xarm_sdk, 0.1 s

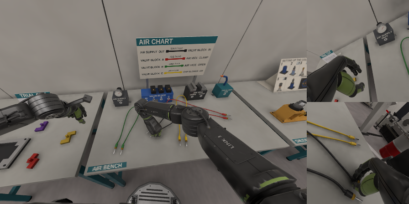R 440 10 15, 3 3 -100, -65 -76 -4, 8, tips 15 34 124, 24 57 125, 6 57 125, -10 40 62, -21 39 56. L 395 377 205, -1 0 -100, -86 -50 1, 27, tips 15 -26 124, 23 -68 125, 6 -68 125, -10 -40 66, -21 -39 60. Base. Camera 104 8 628, 71 4 -70, 5 -100 0
right.set_servo_cartesian([440.4, 9.6, 15.5, -177.5, -0.1, -40.7])
right.set_gripper_position(73)
right.move_thumb(15.4, 33.8, 123.9)
right.move_index(23.6, 57.3, 125.3)
right.move_middle(5.7, 56.9, 125.4)
right.move_ring(-9.7, 40.3, 61.7)
right.move_little(-20.7, 39.2, 55.6)
left.set_servo_cartesian([395.0, 377.3, 205.2, 179.6, 0.2, -59.7])
left.set_gripper_position(243)
left.move_thumb(14.7, -25.6, 123.9)
left.move_index(23.3, -68.0, 125.2)
left.move_middle(6.0, -68.0, 124.9)
left.move_ring(-10.0, -40.2, 66.4)
left.move_little(-21.5, -38.9, 59.5)
base.move(0.0, 0.0, 0.0)

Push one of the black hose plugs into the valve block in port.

right.set_servo_cartesian([440.7, 8.9, 30.9, -177.6, 1.6, -40.7])
right.set_gripper_position(0)
right.move_thumb(18.0, 58.0, 113.8)
right.move_index(21.4, 44.1, 120.1)
right.move_middle(5.1, 43.8, 119.2)
right.move_ring(-9.7, 40.3, 58.7)
right.move_little(-20.0, 39.1, 54.3)
left.set_servo_cartesian([394.9, 377.3, 205.3, 179.6, 0.2, -59.7])
left.set_gripper_position(242)
left.move_thumb(14.8, -25.4, 123.9)
left.move_index(23.3, -68.2, 125.3)
left.move_middle(6.0, -68.2, 124.9)
left.move_ring(-10.0, -40.3, 66.5)
left.move_little(-21.2, -38.9, 59.6)
